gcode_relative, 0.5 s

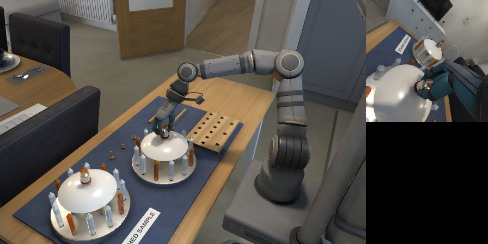R 460 62 986, 0 -1 -100, 37 93 -1, 18, tips 12 23 104, 20 53 105, 5 54 106. Base. Camera 49 745 1607, 36 -72 -59, -88 -47 4

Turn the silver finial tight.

G91 G1 X0.8 Y1.1 Z-1.4 A0.0 B0.0 C-49.8 S2.8
